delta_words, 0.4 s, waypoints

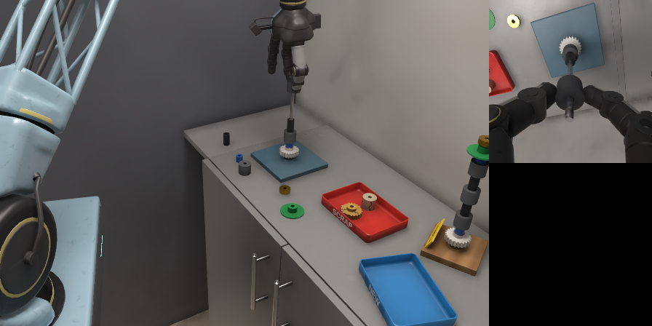R 121 475 1148, 6 100 1, -20 0 98, 25, tips 0 -26 176, 30 95 177, 0 22 178, -30 94 177. Camera 1514, 0 53 85, 100 -1 0

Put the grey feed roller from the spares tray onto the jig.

R left 4 down 61 tipaway 5 tipright 21 close 15t500506498i500500500m500489497r500500500
